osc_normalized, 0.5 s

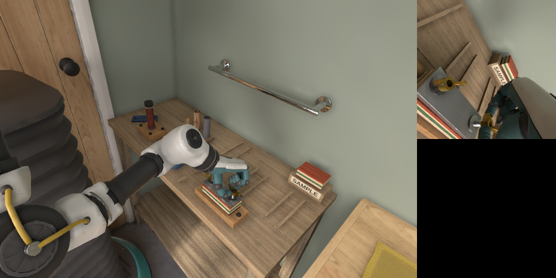R 334 -462 84, -7 -44 -90, 97 -24 4, 5, tips 17 32 106, 18 58 108, 7 44 67, -10 41 59, -21 41 54. Base. Camera -67 -632 572, 68 44 -59, 57 -82 4

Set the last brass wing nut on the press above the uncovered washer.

[0.000, 0.006, -0.042, 0.000, 0.000, 0.000, 0.95, 0.000, 0.000, 0.000, 0.000, 0.000, 0.000, 0.000, 0.000, 0.000, 0.000, 0.000, 0.000, 0.000, 0.000, 0.000, 0.000, 0.000, 0.000]
